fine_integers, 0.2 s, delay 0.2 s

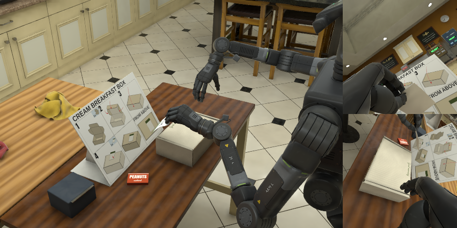R 544 -230 158, -5 -8 -100, 27 96 -9, 96, tips 15 -12 123, 21 106 124, 4 106 126, -13 107 122, -28 103 103. L 555 84 199, 86 -2 -50, -50 -4 -86, 0, tips 15 -40 123, 20 -52 124, 4 -51 124, -13 -47 121, -27 -50 109. Base. Camera -72 1112 969, 44 -72 -53, -86 -52 -1
54406,-22951,15838,-4196,-30684,1298,9600,1496,-1203,12292,2104,10577,12416,437,10579,12577,-1265,10724,12172,-2767,10344,10273,55530,8417,19925,-16202,15705,-9509,0,1514,-4023,12310,2035,-5227,12426,351,-5062,12447,-1251,-4677,12099,-2734,-5035,10905,0,0,0

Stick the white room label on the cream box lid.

54399,-22942,15798,-4196,-30684,1314,9599,1506,-1185,12265,2126,10563,12419,437,10597,12575,-1260,10723,12174,-2791,10470,10183,53515,-2280,18946,-16316,15566,-9552,0,1483,-4828,12011,2011,-4723,12233,394,-4709,12269,-1251,-4669,12099,-2732,-5030,10906,-12,-16,2
